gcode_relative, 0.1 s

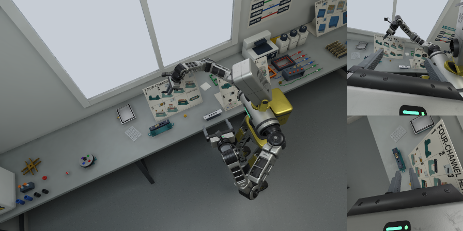R 510 -375 350, 52 -1 -85, -2 -100 0, 23. L 347 97 559, -5 -97 -25, -100 5 3, 110. Base. Camera 567 673 1629, -3 -55 -83, -95 27 -15

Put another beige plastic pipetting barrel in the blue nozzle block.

M100 (base) -6.4 0.0 -2.5
